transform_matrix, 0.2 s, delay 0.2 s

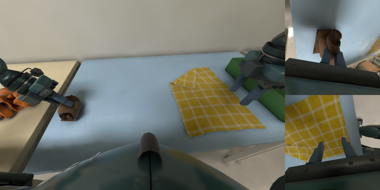R 356 -298 929, -1 1 -100, -100 -1 1, 50. L 344 309 850, 8 -53 -85, 14 -84 53, 12. Base. Head 3 47. Camera 109 4 1174, 68 4 -73, 5 -100 0
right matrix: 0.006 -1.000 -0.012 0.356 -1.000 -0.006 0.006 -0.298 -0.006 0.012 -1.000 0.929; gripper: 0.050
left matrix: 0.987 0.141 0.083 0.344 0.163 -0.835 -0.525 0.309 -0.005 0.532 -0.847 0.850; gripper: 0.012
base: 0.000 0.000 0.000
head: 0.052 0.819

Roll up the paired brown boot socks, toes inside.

right matrix: 0.006 -1.000 -0.012 0.356 -1.000 -0.006 0.005 -0.298 -0.005 0.012 -1.000 0.928
left matrix: 0.986 0.139 0.088 0.343 0.164 -0.813 -0.559 0.314 -0.006 0.566 -0.824 0.846; gripper: 0.007
